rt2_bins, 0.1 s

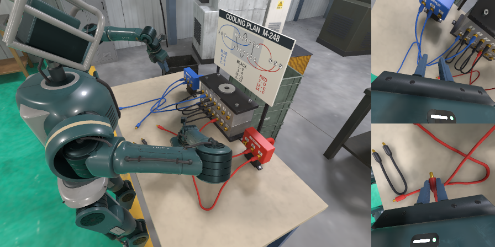R 390 -37 75, 3 49 -87, 100 -8 -1, 16. L 475 337 290, 37 14 -92, 32 -95 -1, 28. Base. Camera 118 -634 808, 33 67 -67, 90 -44 1

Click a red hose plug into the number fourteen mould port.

0 128 121 140 128 128 128 254 128 128 128 128 128 128 189 128 128 128
